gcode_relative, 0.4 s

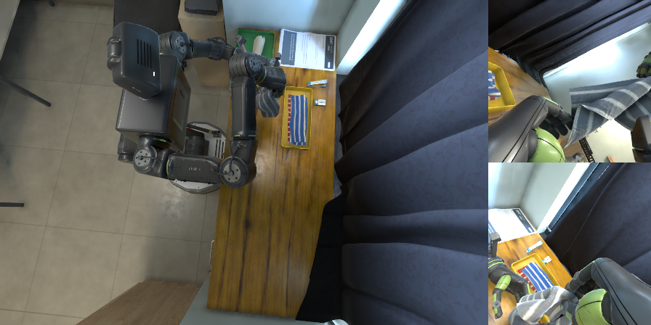R 426 81 1120, 0 -1 -100, 94 35 0, 0, tips 16 45 122, 21 58 126, 4 56 125, -13 51 122, -28 54 110. L 404 123 929, -64 -72 27, -75 67 -1, 34, tips 15 -22 124, 21 -71 125, 4 -72 125, -13 -72 122, -28 -74 109. Base. Camera 367 -360 1922, -2 20 -98, 100 8 0

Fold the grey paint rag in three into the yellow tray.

T2 G91 G1 X-4.4 Y-5.6 Z1.1 A0.0 B0.0 C0.0 S30.2
T2 M100 (thumb) 0.4 -1.7 0.0
T2 M100 (index) -0.4 1.1 0.0
T2 M100 (middle) 1.0 -0.1 0.0
T2 M100 (little) 0.0 2.0 0.0
